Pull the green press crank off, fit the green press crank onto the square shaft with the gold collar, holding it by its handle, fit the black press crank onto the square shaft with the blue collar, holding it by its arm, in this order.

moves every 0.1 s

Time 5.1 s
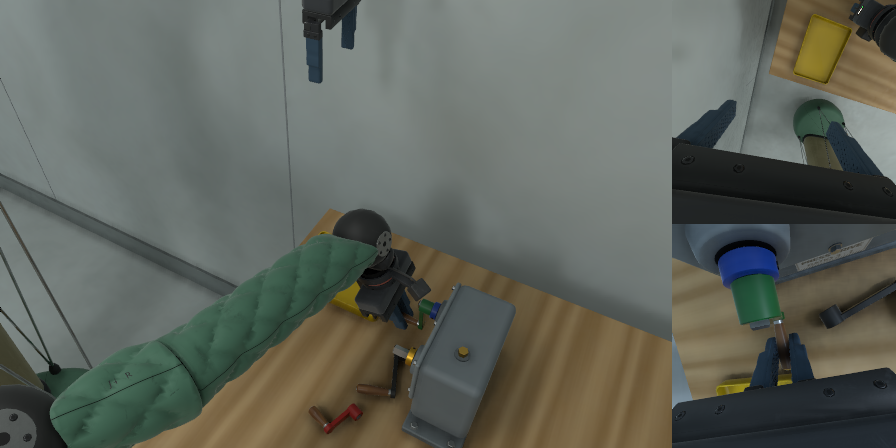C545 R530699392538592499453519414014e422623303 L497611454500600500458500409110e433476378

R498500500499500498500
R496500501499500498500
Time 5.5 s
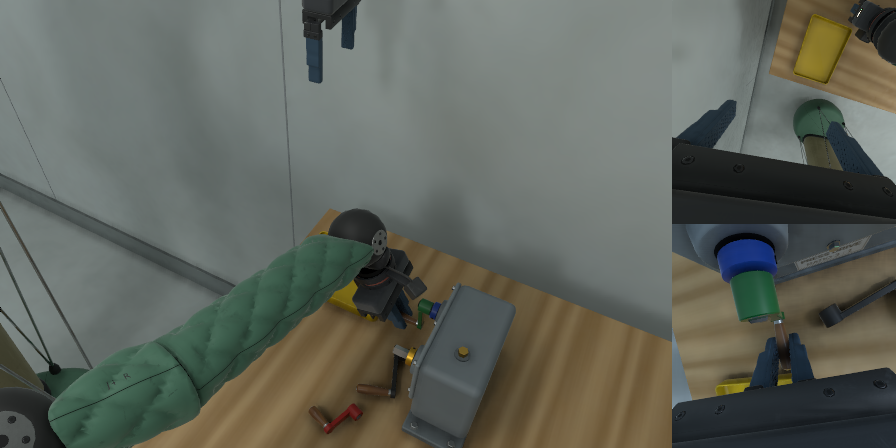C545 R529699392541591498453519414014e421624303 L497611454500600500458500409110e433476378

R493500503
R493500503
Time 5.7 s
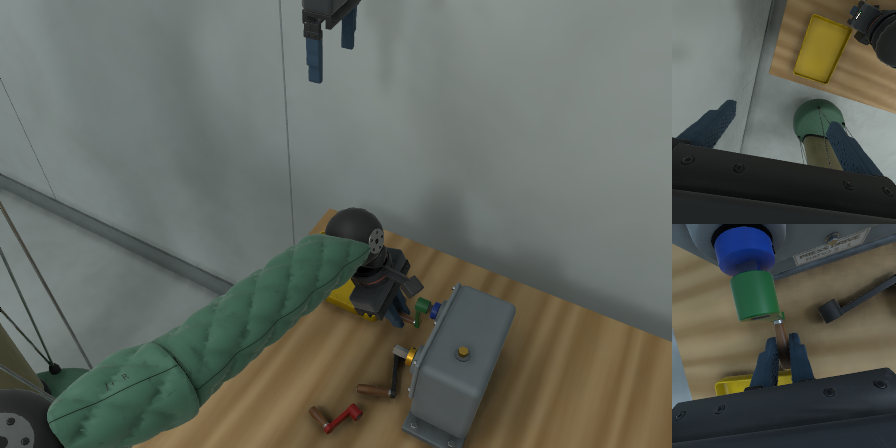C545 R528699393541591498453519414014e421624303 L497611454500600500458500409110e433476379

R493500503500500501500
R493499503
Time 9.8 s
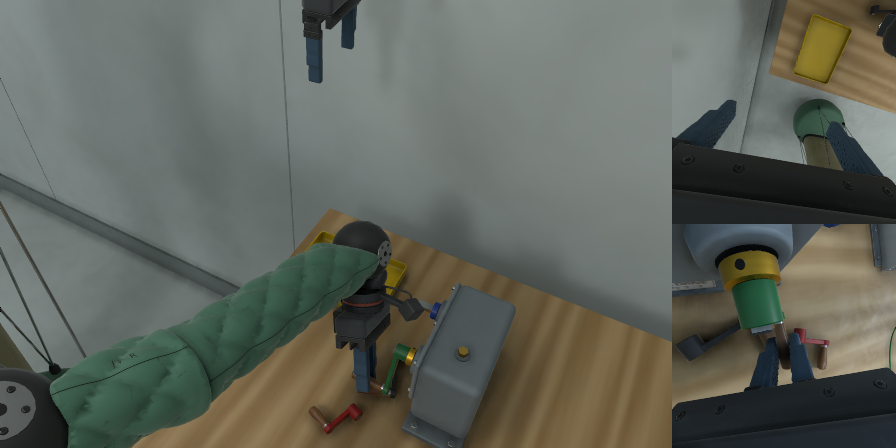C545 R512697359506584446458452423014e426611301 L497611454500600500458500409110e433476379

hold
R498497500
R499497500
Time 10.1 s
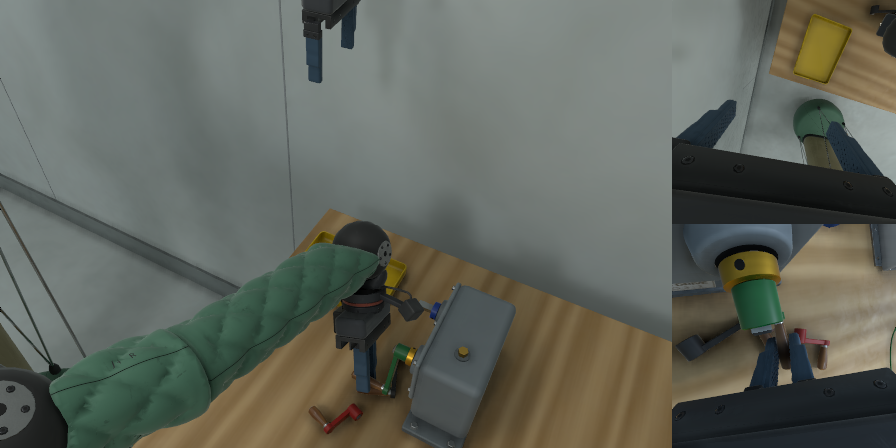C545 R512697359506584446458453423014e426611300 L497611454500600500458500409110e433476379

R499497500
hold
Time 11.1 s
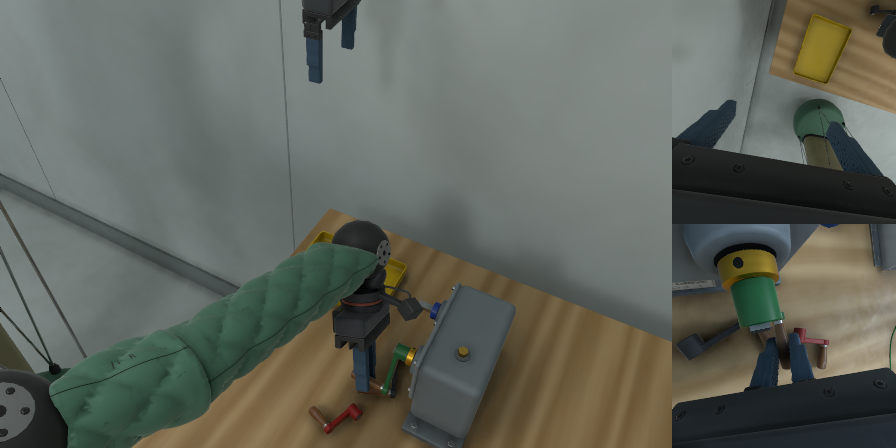C545 R512696359506584445458453423014e426611300 L497611454500600500458500409110e433476378

hold
hold
R498498500500500500518
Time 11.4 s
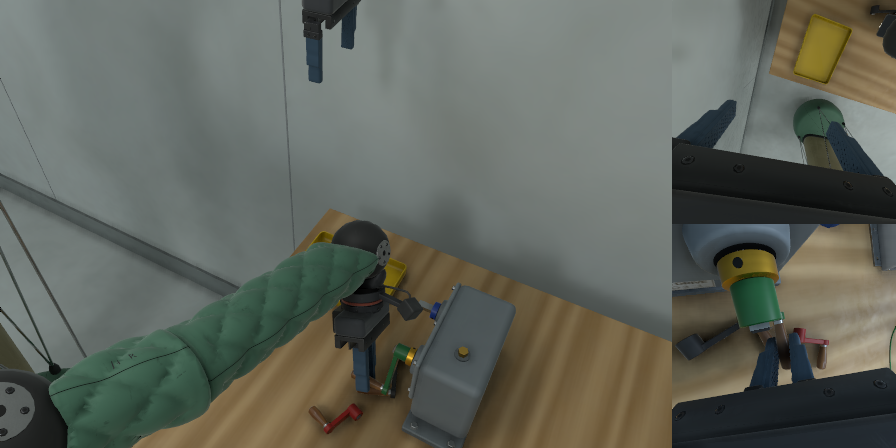C545 R512696359506584445458452423014e426611300 L497611454500600500458500409110e433476379

hold
hold
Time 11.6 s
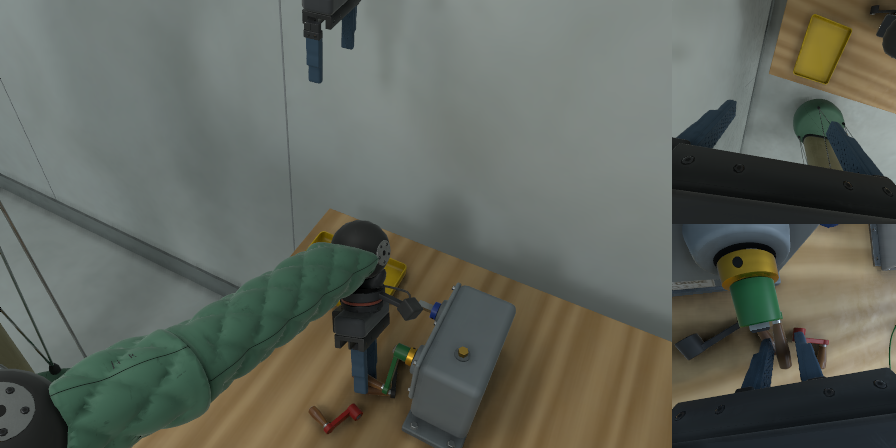C545 R511696359506584445458452423032e426611300 L497611454500600500458500409110e433476378

hold
R499495502
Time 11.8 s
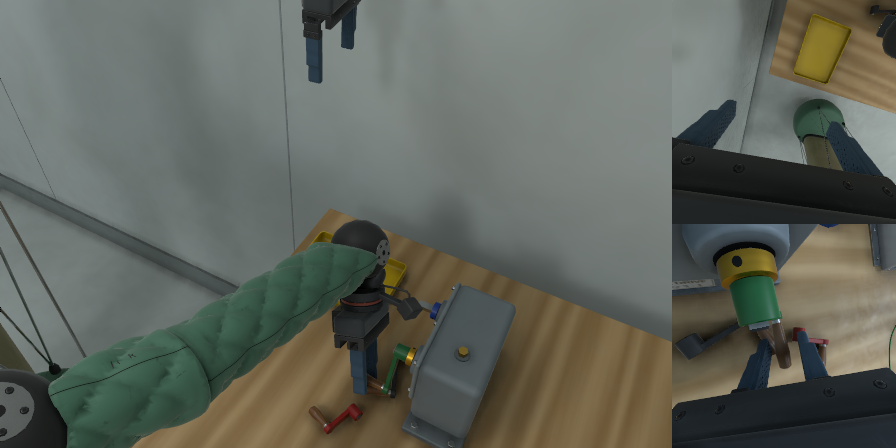C545 R511696359506584445458452423032e426611300 L497611454500600500458500409110e433476378

R498487507
R497481513501505498512
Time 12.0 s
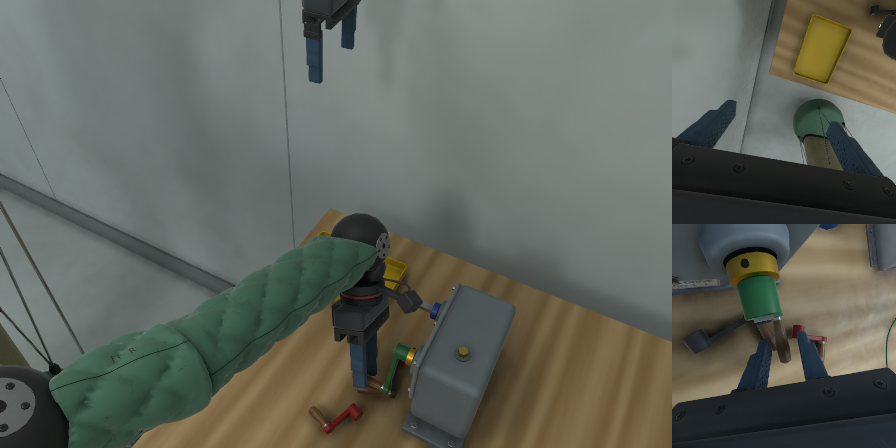C545 R511693361506584446457453423042e427610301 L497611454500600500458500409110e433476379

R496482516503515494500
R496488515504523490516
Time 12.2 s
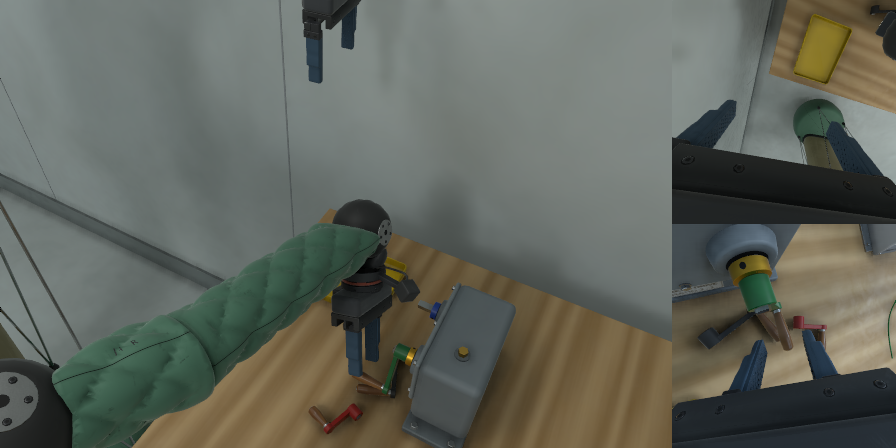C545 R511690365503585447444458429054e427610302 L497611454500600500458500409110e433476378

R497494513505528488500
R498499511506531488516e496520514
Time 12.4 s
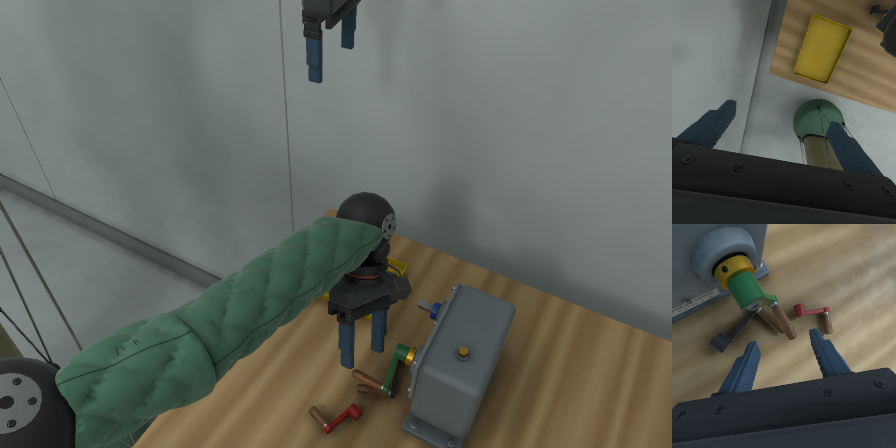C545 R510689368499587451426466442070e427612304 L497611454500600500458500409110e433476378

R499500509506530488500e495521513
R500501509506530488515
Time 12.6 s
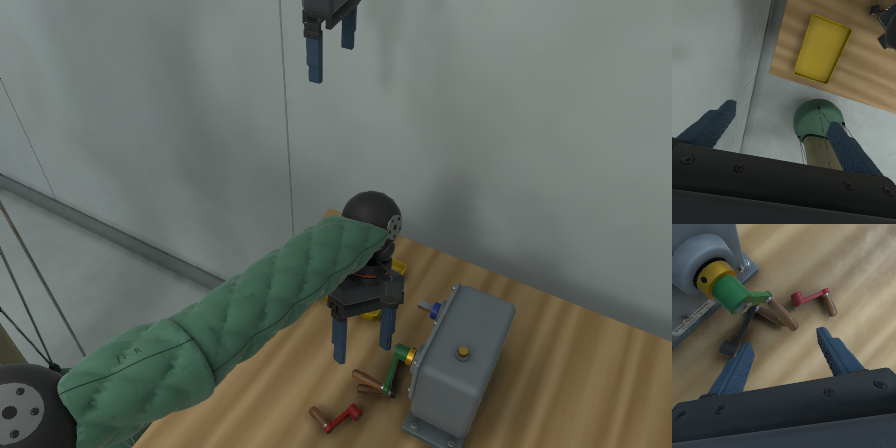C545 R510690370496589455412476459086e425617305 L497611454500600500458500409110e433476378

R501500508506531487500
R501501508505530487513
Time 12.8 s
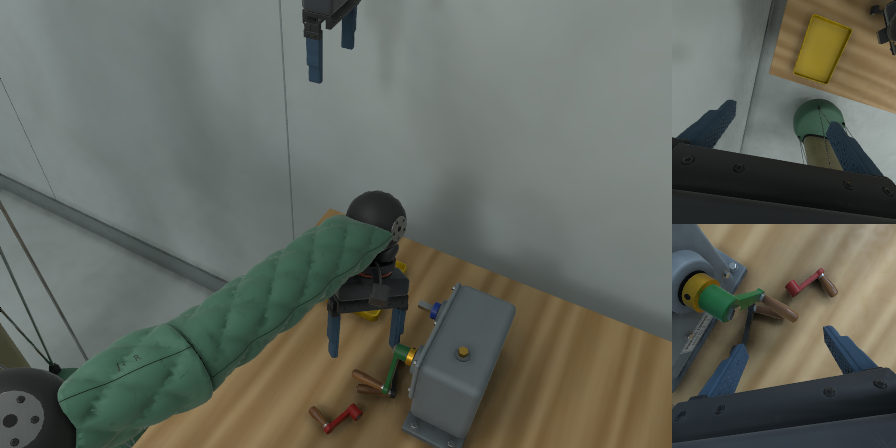C545 R511690372495592460403486481101e424620306 L497611454500600500458500409110e433476378

R502500507505528489500
R503500506505524490505
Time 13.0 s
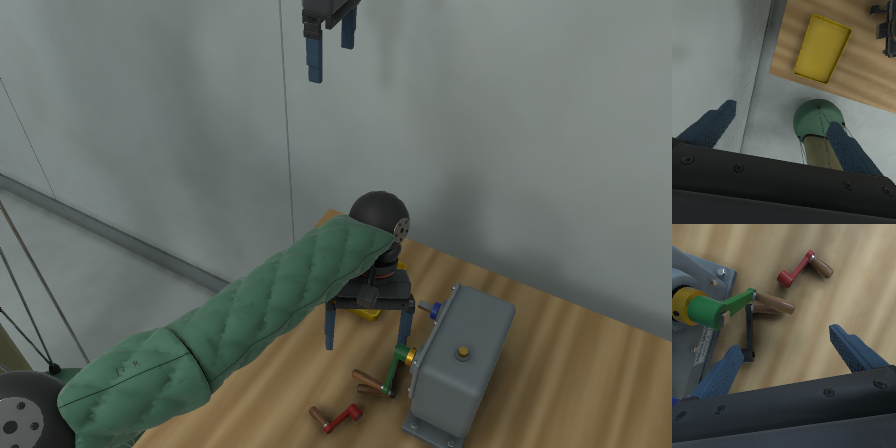C545 R512690373495594465400494501110e423623307 L497611454500600500458500409110e433476378

R503499504503518492500e496511508
R500499502502511495500
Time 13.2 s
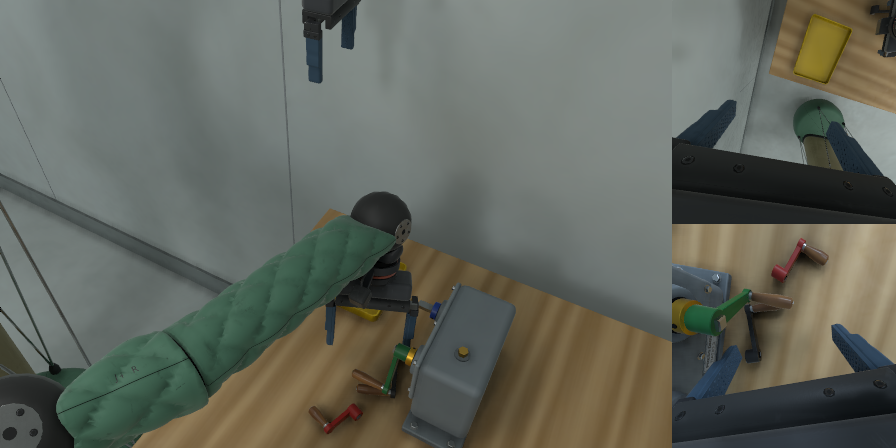C545 R512691374495595468401499512110e422625307 L497611454500600500458500409110e433476378

hold
R499498499
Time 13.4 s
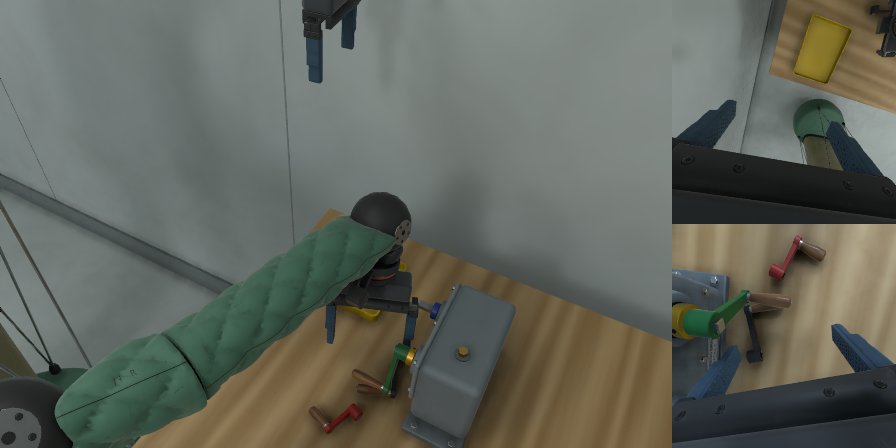C545 R513691374496595468401500515110e421626307 L497611454500600500458500409110e433476378

R499498500500500500500
hold
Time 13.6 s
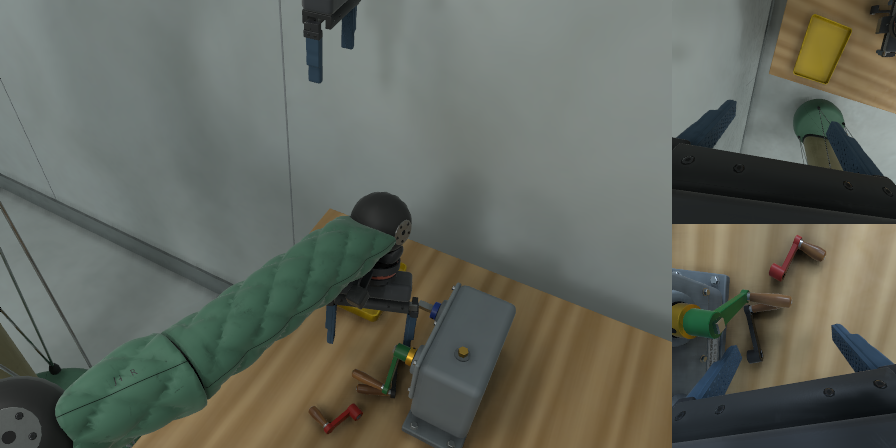C545 R513691374496595469401500515110e421626307 L497611454500600500458500409110e433476378

R498501499
R498508497
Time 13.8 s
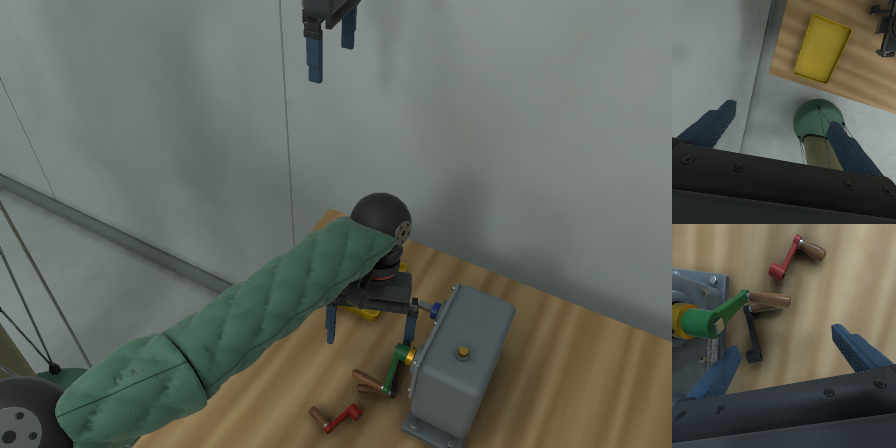C545 R513692374496595468401500515110e421626307 L497611454500600500458500409110e433476378

R498515494
R498520493
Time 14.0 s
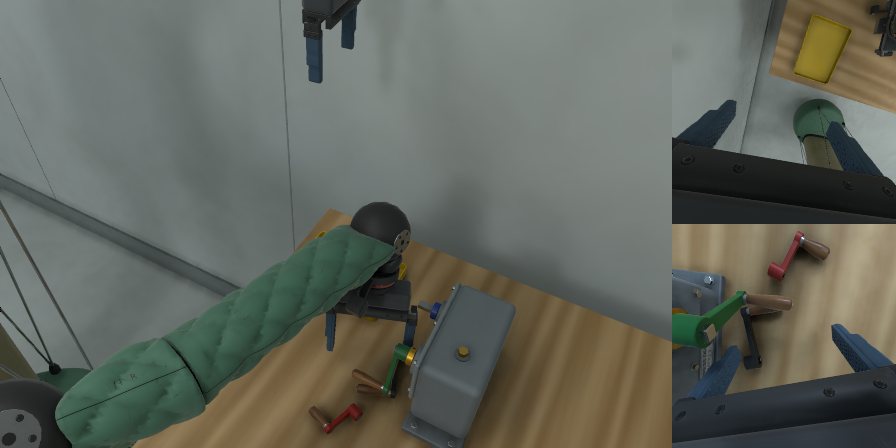C545 R513696373495595468401500515110e421627307 L497611454500600500458500409110e433476378

R497521492
R497516494
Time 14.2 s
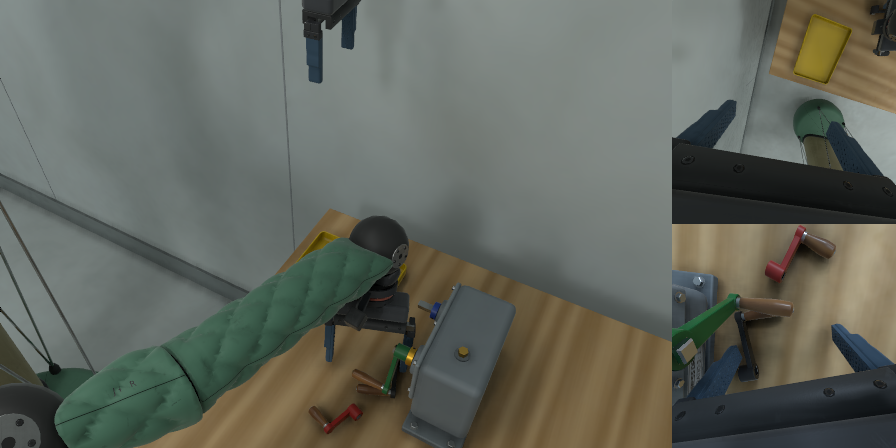C545 R512701371495595468401500515110e420629307 L497611454500600500458500409110e433476378

R498510496
R499504498
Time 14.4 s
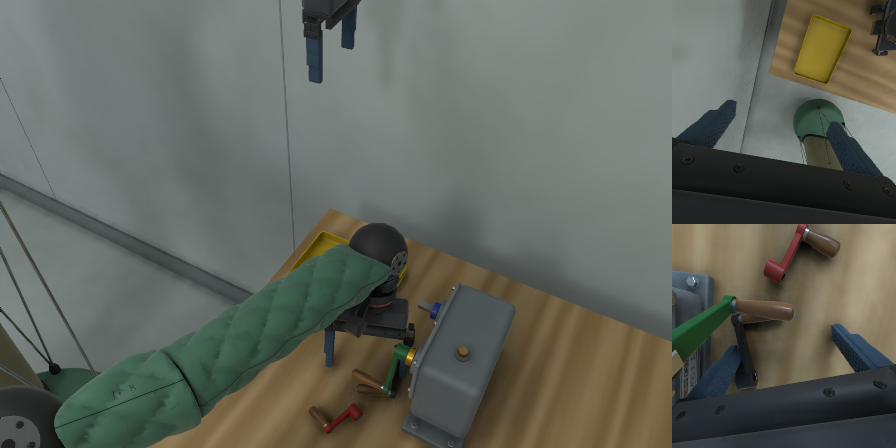C545 R512703370495595468401500515110e419630307 L497611454500600500458500409110e433476378

R499500499
hold
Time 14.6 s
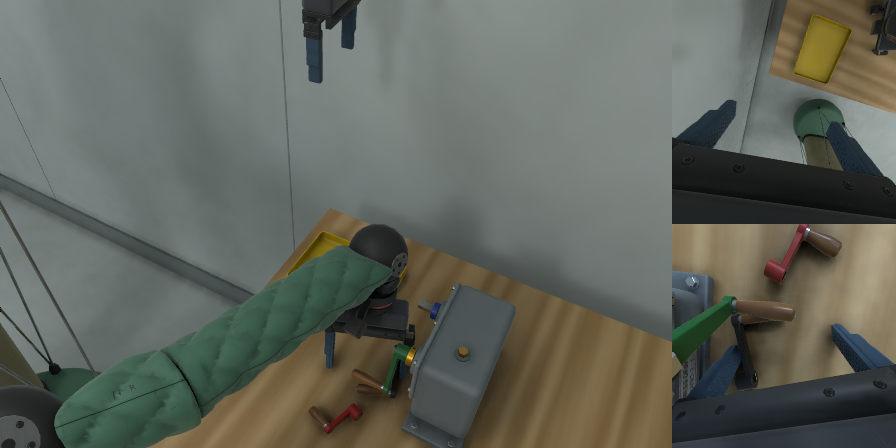C545 R512703370495595468401500515110e419630307 L497611454500600500458500409110e433476378

R498499500500500500460
R498499500500500500460
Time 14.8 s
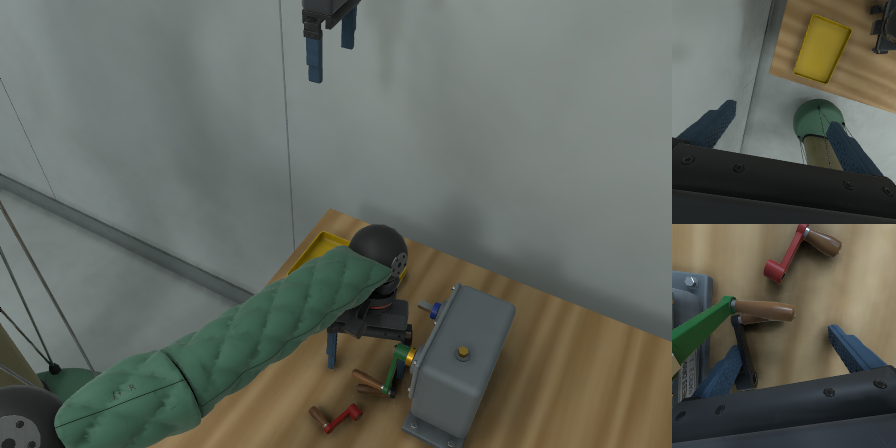C545 R512703370495595468401500515091e419630307 L497611454500600500458500409110e433476378

R499498500500500500460
R499498500500500500460
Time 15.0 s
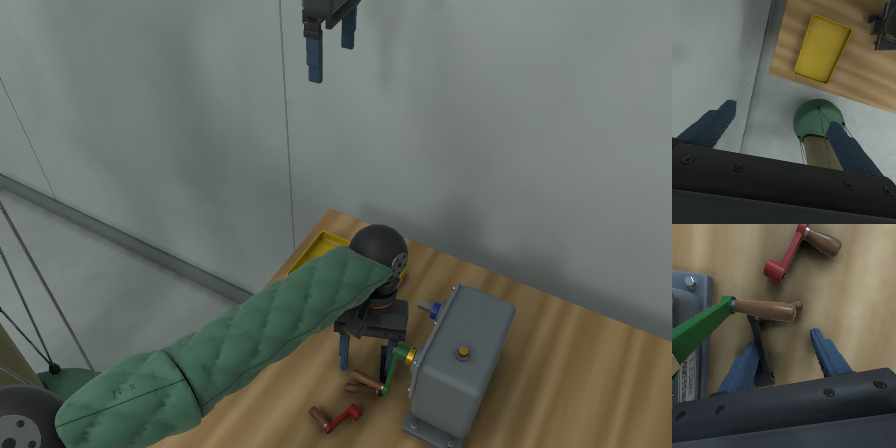C545 R512703370495595468401500515052e419630307 L497611454500600500458500409110e433476378

R499498500500500500460
R498498500500500499460
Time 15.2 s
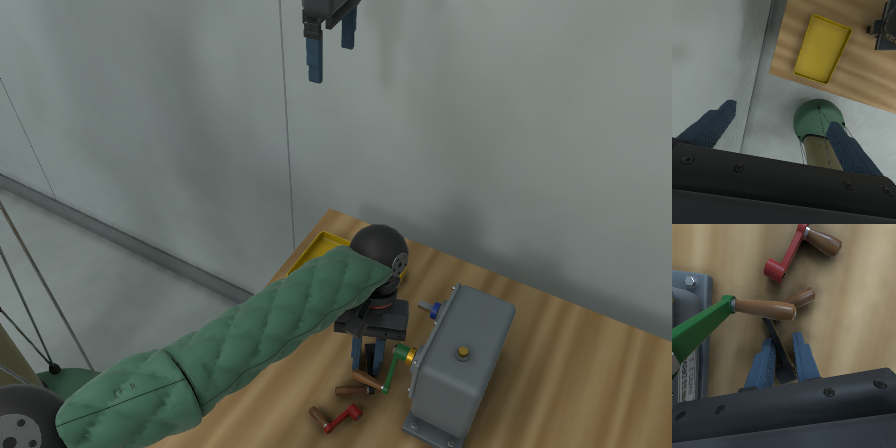C545 R512703370495595468401500515013e419630307 L497611454500600500458500409110e433476378

R498498499500500499478
hold
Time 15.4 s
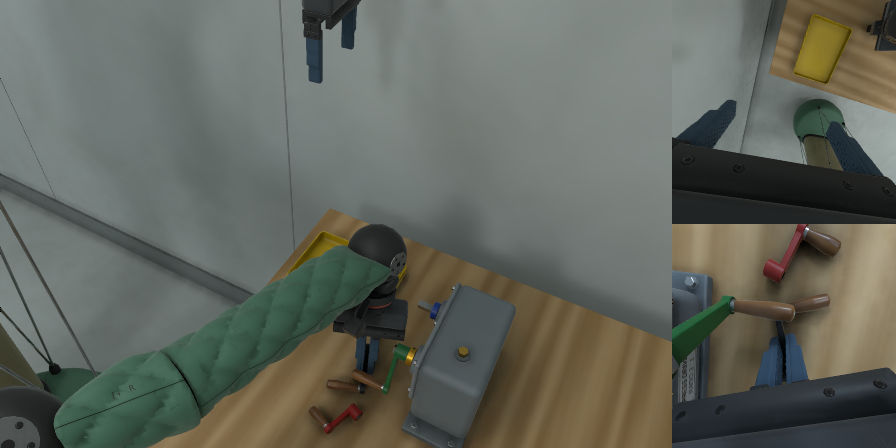C545 R512703370496595468401501515007e419630306 L497611454500600500458500409110e433476378

hold
R499498500
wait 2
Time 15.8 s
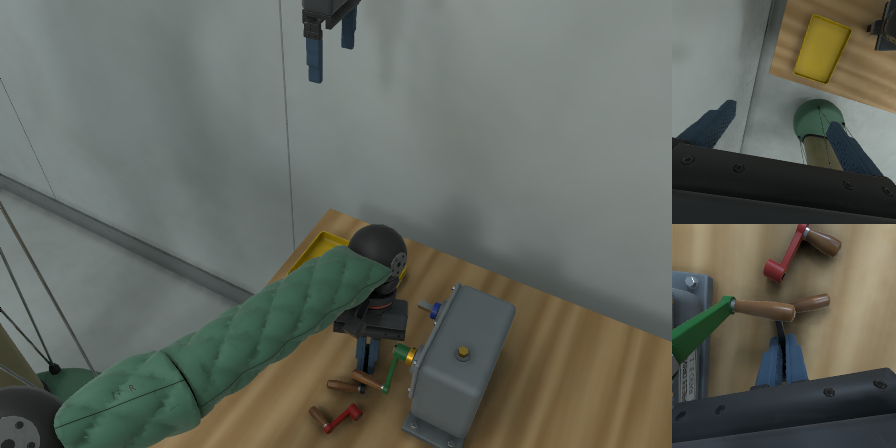C545 R512703370496595468401501515007e419630307 L497611454500600500458500409110e433476378

R500494512502504500500
R502488523503508499500
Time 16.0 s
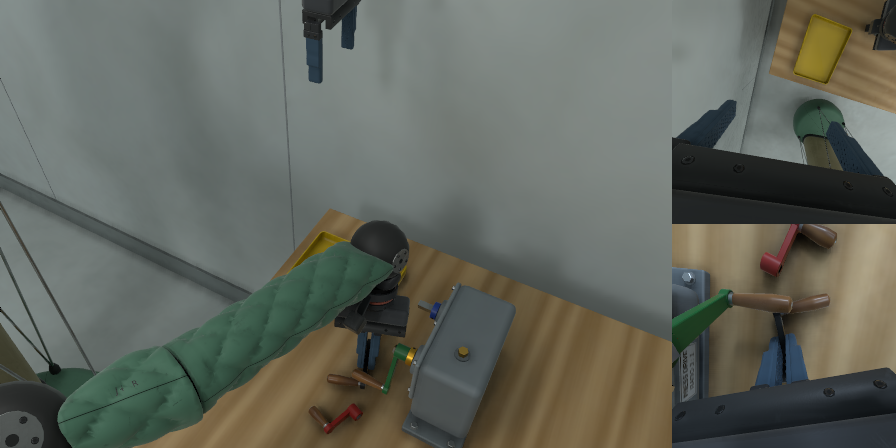C545 R513702374495595471402500519007e419630308 L497611454500600500458500409110e433476378

R506474527505512498500e507497526
R510462523506517498500e508493523
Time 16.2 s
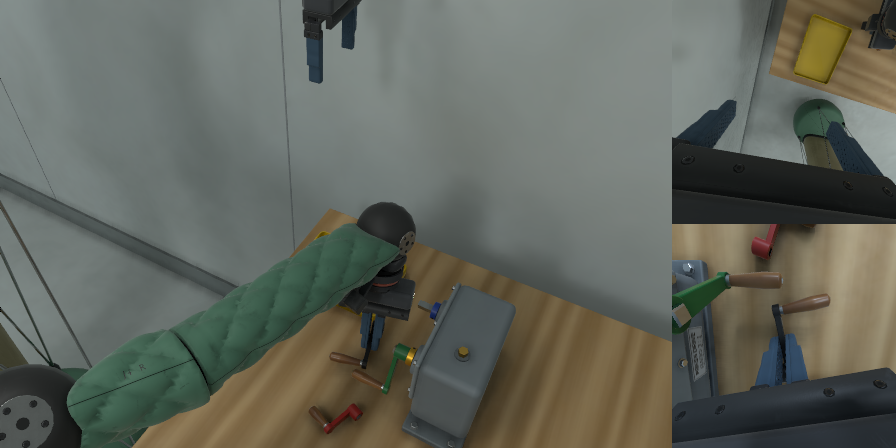C545 R515695380493597475404501530007e420630312 L497611454500600500458500409110e433476378

R513456515507518498500e510488517
R517457507507516498500e510486513
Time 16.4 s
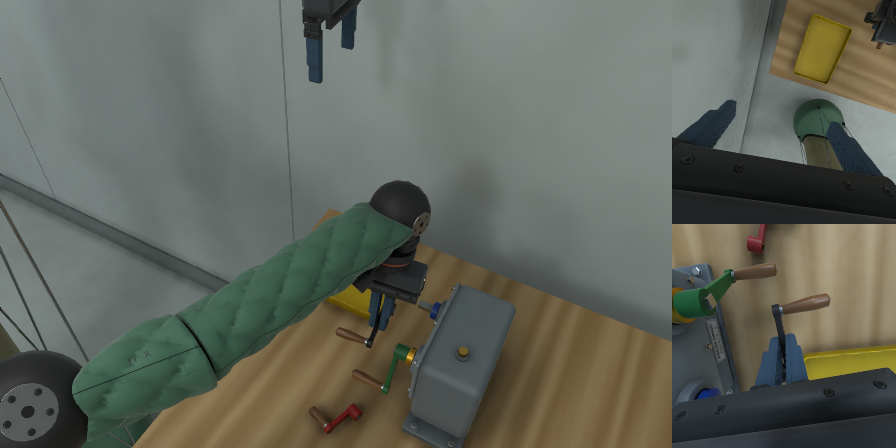C545 R518686383491598481409500542007e422627315 L497611454500600500458500409110e433476378

R518470499505511498500
R517485494502506499500
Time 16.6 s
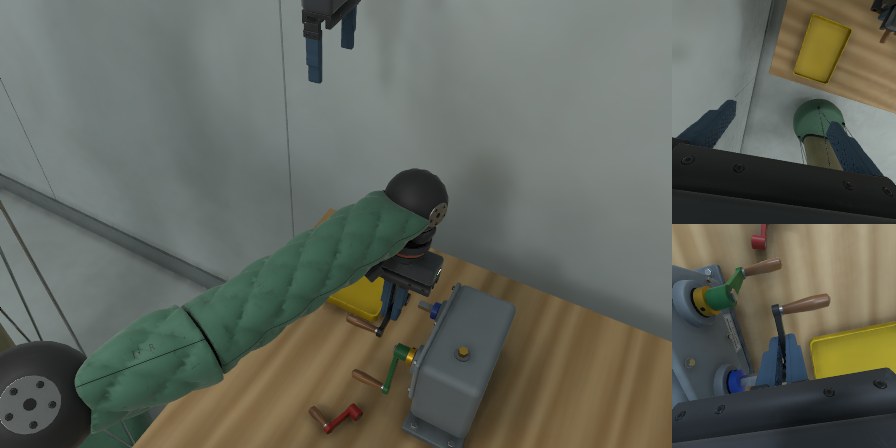C545 R522681382491598485413500549007e424625316 L497611454500600500458500409110e433476378

R509495494
R502497498
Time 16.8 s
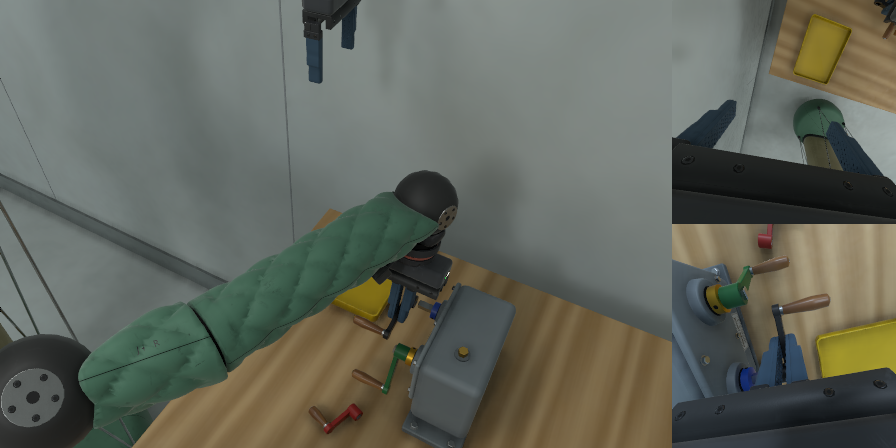C545 R524681381491598485413499550007e425623317 L497611454500600500458500409110e433476378

hold
hold
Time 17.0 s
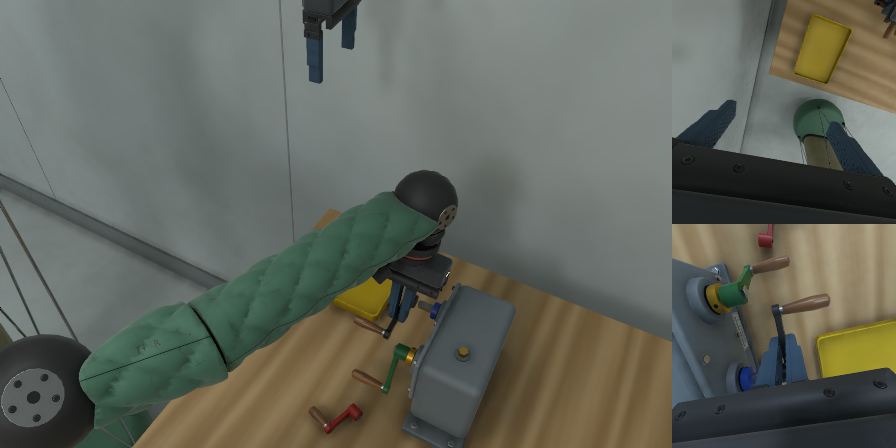C545 R524681381491598485413500549007e425623317 L497611454500600500458500409110e433476378

hold
hold
R499498499
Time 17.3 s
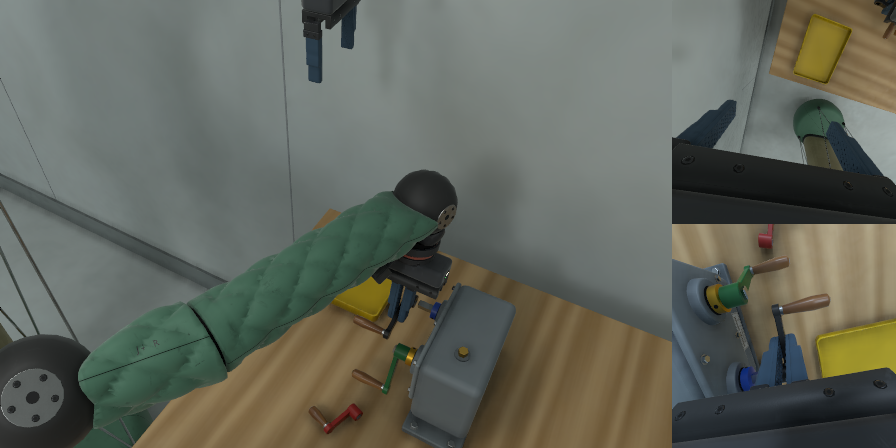C545 R524681381491598485413500549007e425623317 L497611454500600500458500409110e433476378

R500498499
R501498498
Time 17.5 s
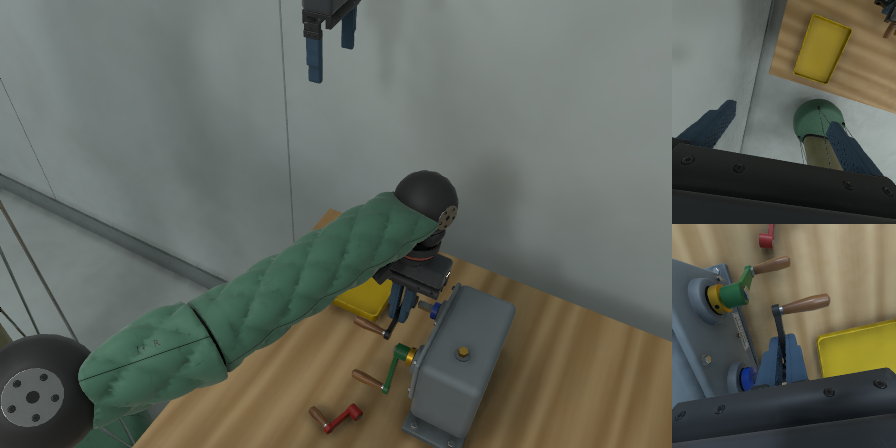C545 R524681381491598485413500549007e425623317 L497611454500600500458500409110e433476378

R501497498500500499500
R501497498
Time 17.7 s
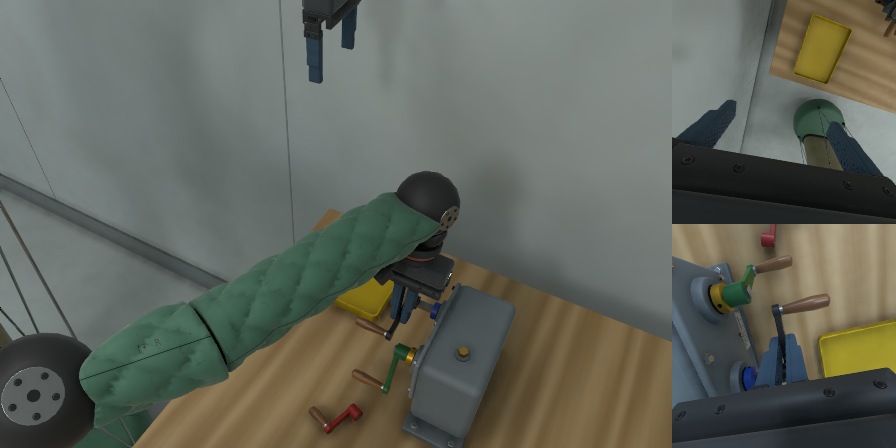C545 R525681381492598485413500549007e425623317 L497611454500600500458500409110e433476378

R501498498
R502498497
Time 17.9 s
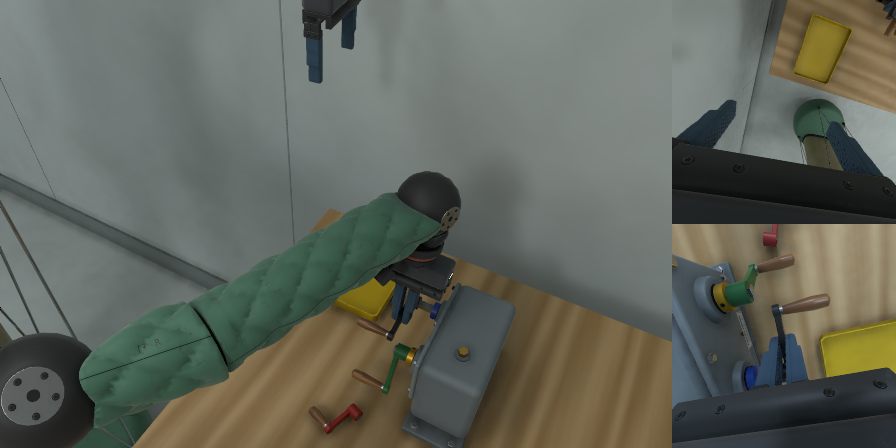C545 R526681380492599485413500549007e425622317 L497611454500600500458500409110e433476378

R502498497
R503497497
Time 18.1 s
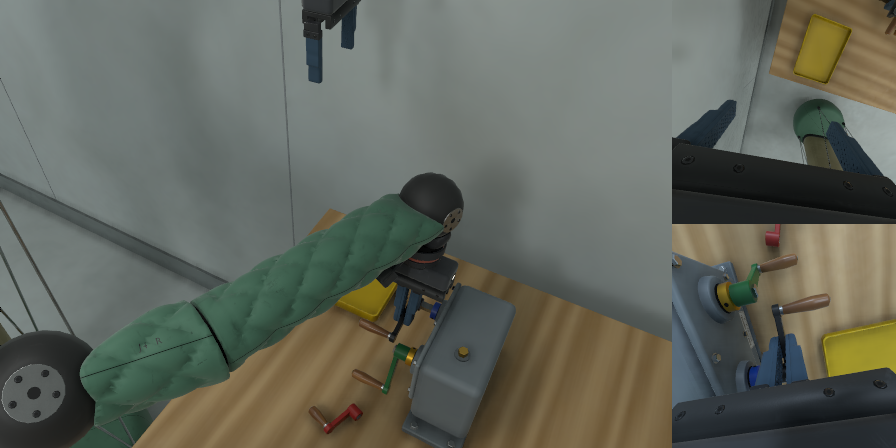C545 R527681380492599485413500549007e425622317 L497611454500600500458500409110e433476378

R503497497
R503498497
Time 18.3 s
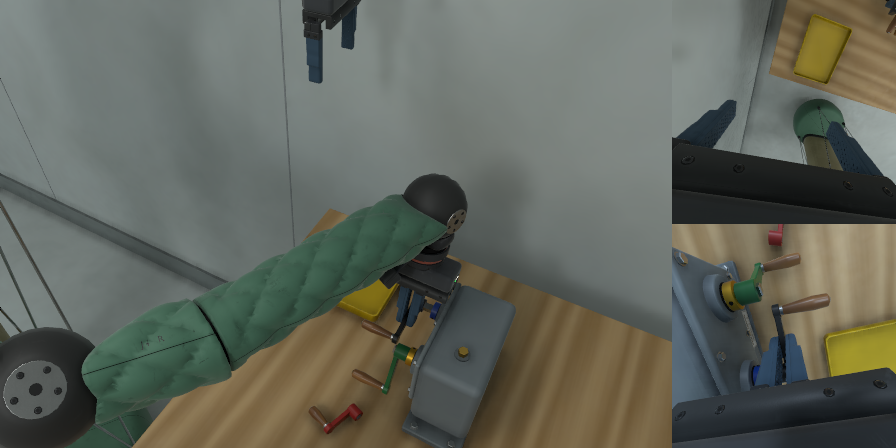C545 R528681379491598485413500549007e426621318 L497611454500600500458500409110e433476378

R504498497
R504498497
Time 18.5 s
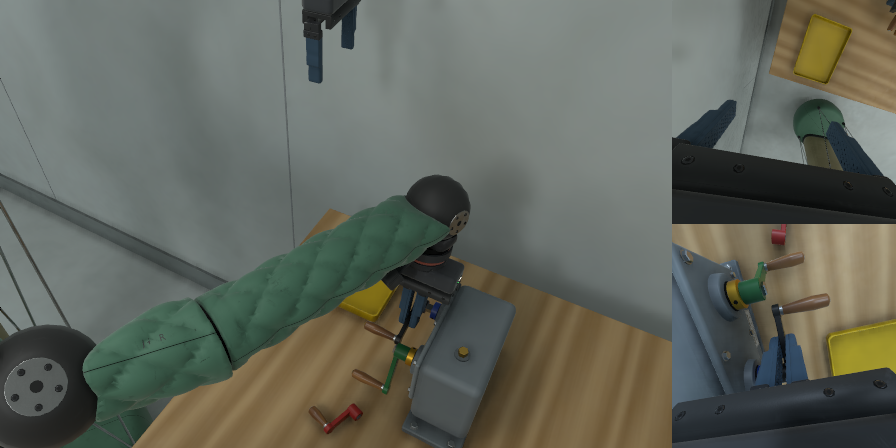C545 R529681379492599485413500549007e426620318 L497611454500600500458500409110e433476378

R504498497
R504498497
